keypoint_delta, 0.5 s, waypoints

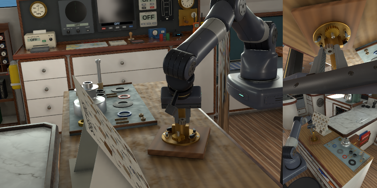R 101 401 1001, 7 87 50, -99 1 12, 22. Base. Camera 1368, -2 30 95, 100 6 0

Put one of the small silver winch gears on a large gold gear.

R489524508491502501503502499 B500500500
